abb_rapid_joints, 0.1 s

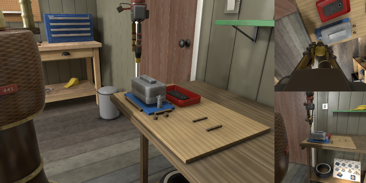R joints -60 24 33 83 1 41 7, 326 525 251, -1 -1 -100, 80 -60 0, 31. Torso joints 396. Base. Camera 956 -169 377, -63 69 -34, 74 67 0
MoveAbsJ [-60.4,23.7,33.2,82.8,0.6,40.6,6.8], vmax, fine, tool0;
g_MoveTo 30.6;
Set_torso [396.5];
Set_base [0.0,0.0,0.0];

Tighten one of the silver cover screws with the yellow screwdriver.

MoveAbsJ [-60.4,23.8,33.5,82.9,0.2,39.8,36.6], vmax, fine, tool0;
g_MoveTo 21.6;
Set_base [0.1,0.0,0.0];
